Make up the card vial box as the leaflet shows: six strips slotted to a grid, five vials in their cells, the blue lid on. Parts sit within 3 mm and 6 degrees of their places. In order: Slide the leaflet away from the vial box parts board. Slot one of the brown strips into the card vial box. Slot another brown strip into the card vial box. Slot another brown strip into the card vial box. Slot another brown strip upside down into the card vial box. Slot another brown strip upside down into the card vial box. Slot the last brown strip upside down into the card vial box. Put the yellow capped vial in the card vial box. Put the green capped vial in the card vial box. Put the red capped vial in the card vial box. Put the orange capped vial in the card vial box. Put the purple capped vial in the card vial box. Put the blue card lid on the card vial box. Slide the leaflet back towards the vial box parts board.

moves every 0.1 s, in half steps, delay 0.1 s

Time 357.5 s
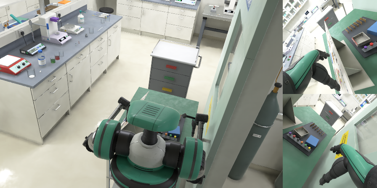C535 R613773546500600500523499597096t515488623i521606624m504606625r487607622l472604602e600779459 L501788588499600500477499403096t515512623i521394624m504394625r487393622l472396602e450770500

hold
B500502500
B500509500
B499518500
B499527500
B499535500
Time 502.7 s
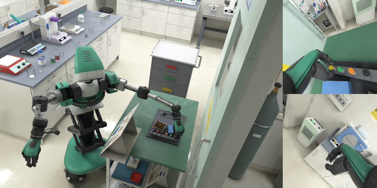C535 R378770458491599489487488402010t515533624i521557626m504559626r490543556l478541551e355752562 L595827580499600500472500596011t515467624i524441626m506440625r490460566l479461560e531786661

Lt500499500i499502500m501500500
Lt501494498i499503499m500501499r500500499l500500499
Lt501490497i499504498m500503498r500500497l500500497
Lt501489497m499504498l501500497
Lt501493497r500500497
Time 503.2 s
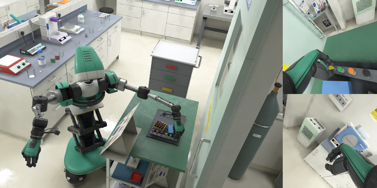C535 R378770458491599489487488402010t515533624i521557626m504559626r490543556l478541551e355752562 L595827580499600500472500596009t515465624i524443626m506441625r490460564l479461558e531786661

Lt501493498r500500497l501500497
hold
Lr500500497
Lr499500497l500500498
L500486500501500498500
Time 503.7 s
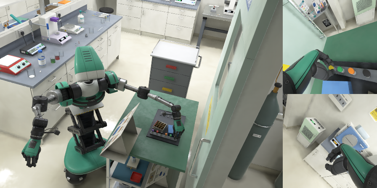C535 R378770458491599489487488402010t515533624i521557626m504559626r490543556l478541551e355752562 L595827580499600500472500596008t515465624i524443626m506441625r491460560l480461555e531786661

L500460500
L490438512501500496500r500499499l500499499
L470430535e525486575
L454444561501500498500
L437470583t501491497i498505498r500499499l500499499
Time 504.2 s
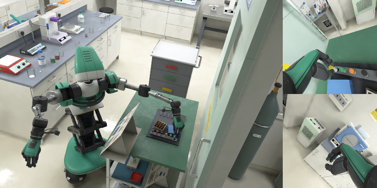C535 R378770458491599489487488402010t515533624i521557626m504559626r490543556l478541551e355752562 L592815584502600501471500596008t515465624i524443626m506441625r490460558l479460553e535783674

L429492593t501490497i498506498m500505498
L428500591r500499499l500499499
L438508577r500499499l500499499
L460522548
L480530523
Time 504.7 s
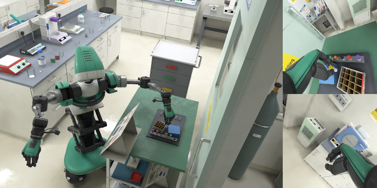C535 R378770458491599489487488402010t515533624i521557626m504559626r490543556l478541551e355752562 L575814605503600500471501596008t515465624i524443626m506441625r490458557l478458551e534784704

L493522508r499499499
hold
hold
L500498500
hold
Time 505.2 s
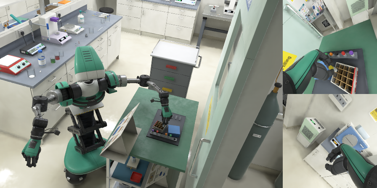C535 R378770458491599489487488402010t515533624i521557626m504559626r490543556l478541551e355752562 L574817607502600501472500596008t515465624i524443626m506441625r490458556l478458551e534784706

L503502499499500502500
L504506499499500504500
L502508501
L500512500
L499518502
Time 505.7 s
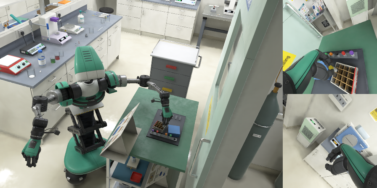C535 R378770458491599489487488402010t515533624i521557626m504559626r490543556l478541551e355752562 L574818607500600500472500596008t515465624i524443626m506441625r490458556l478458551e534785705

L499524502
L500524500498500499500
L500522500
L500518500
L499514502
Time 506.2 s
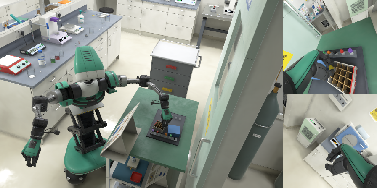C535 R378770458491599489487488402010t515533624i521557626m504559626r490543556l478541551e355752562 L574825607500600499472501596008t515465624i524443626m506441625r490458556l478458551e533786706

hold
L500500500
hold
hold
Lt501494498i499504499m500503499
Lt500499500i500501500m500501500
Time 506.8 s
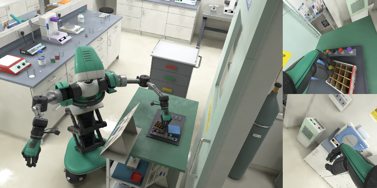C535 R378770458491599489487488402010t515533624i521557626m504559626r490543556l478541551e355752562 L574826607500600499472501596008t515465624i524443626m506441625r490458556l478458551e533786706

Lt500501500i500499500m500499500
Lt500501500i500498500m500498500
Lt500502500i500498500m500498500
Lt500502500i500497500m500497500
Lt500505500i500493500m500494500r500501502l500501502
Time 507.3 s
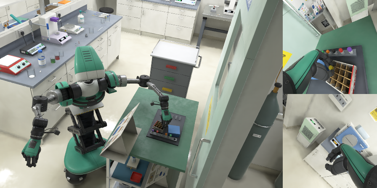C535 R378770458491599489487488402010t515533624i521557626m504559626r490543556l478541551e355752562 L574826607500600499472501596014t514468624i524440626m506438625r490458556l478458551e533786706

Lm500496500r500501504l501502503
Lt501503500r501503505l501502506
Lr500501506l500500504
Lm501500500l500500503
Lr500499503l500500502
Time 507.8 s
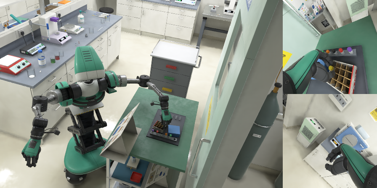C535 R378770458491599489487488402010t515533624i521557626m504559626r490543556l478541551e355752562 L574826607500600499472501596023t515472624i524434626m506434625r490460563l478460557e533786706

L500492500r500500502
L500472500r500500502
L505456491l501500501
L516456469r500500501e512494454
L530466444502500501500e513498424
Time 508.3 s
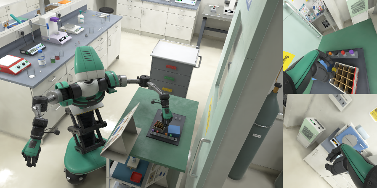C535 R378770459491599489487488402010t515533624i521557626m504559626r490543556l478541551e355752562 L576819604500600499472501596023t515472624i524434626m507434625r490460566l479460559e534785702

L541480421l500501501e511502397
L544494411501500503500e502500385
L541510421
L532518439
L519528464
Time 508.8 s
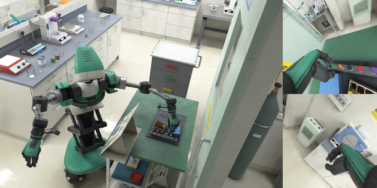C535 R378770458491599489487488402010t515533624i521557626m504559626r490543556l478541551e355752562 L586819585498600501472498596023t515472624i524434626m507434625r490460566l479461560e535785675

L509528484
L503518497
hold
hold
L499510502501502498500
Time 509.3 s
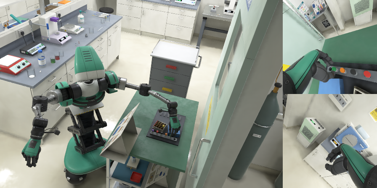C535 R378770458491599489487488402010t515533624i521557626m504559626r490543556l478541551e355752562 L587822583499600501472499596023t515472624i524434626m507434625r490460566l479461560e534786673

L499520502
L499524502
L499520502
L499512502
hold
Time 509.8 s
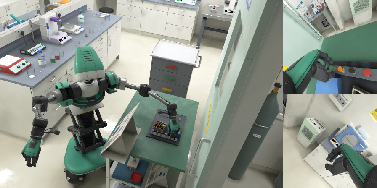C535 R378770458491599489487488402010t515533624i521557626m504559626r490543556l478541551e355752562 L587827583499600501473499596023t515472624i524434626m507434625r490460566l479461560e534788674

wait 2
Lt500495500i500507499m500505500
hold
Li500506500m500505500
Lt500496500i500504500m500505500
Lt500496500i500505500m500505500
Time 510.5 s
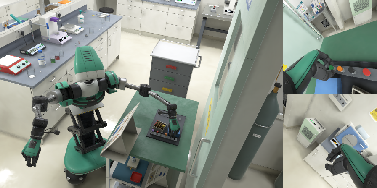C535 R378770458491599489487488402010t515533624i521557626m504559626r490543556l478541551e355752562 L587827583499600501473499596012t515467624i524440626m507440625r490460566l479461560e534788674

Lt500501500i500506500m500503500
Lt500496499i499502499m499501499
Lt501491497i499502498m499502498r500500498l500499498
Lt501485496i499502498m499504498r500500497l501500497
Lt501491497m500503499l501499497
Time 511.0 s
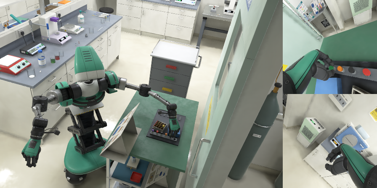C535 R378770458491599489487488402010t515533624i521557626m504559626r490543556l478541551e355752562 L587827583499600501473499596009t515465624i524442625m506442625r490460564l479461558e534788674

Lt500493498r500500497l501499497
Li499505499m500504498r500500497
Ll500500498
Lr500500497l500500498
Ll500500498
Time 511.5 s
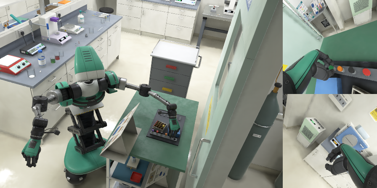C535 R378770458491599489487488402010t515533624i521557626m504559626r490543556l478541551e355752562 L587827583499600501473499596008t515465624i524443626m506442625r490460560l479460554e534788674

L500488500t501492497r500499497l500499498
L500466500l500499498
L499438504501500498500m500504498r500499498
L495416511t501491498i499505498r500499499l500499499
L482424536
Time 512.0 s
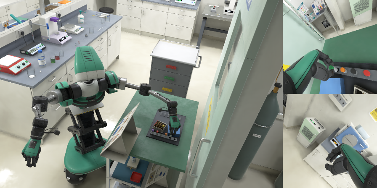C535 R378770458491599489487488402010t515533624i521557626m504559626r490543556l478541551e355752562 L587816584500600501473499596008t515465624i524443626m506442625r490459557l478459552e535785674

L467456573r499499499e512488590
L455484599t501490497m500505498r499499499e507496626
L449496610502500501500r500499499
L452506600i498505498
L459518584
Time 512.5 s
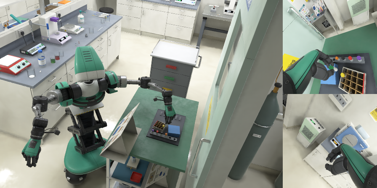C535 R378770459491599489487488402010t515533624i521557626m504559626r490543556l478541551e355752562 L576810607502600501472499596008t515465624i524443625m506442625r490458556l478458551e535783702

L470532556
L486540525
L496534505
L500518500
hold
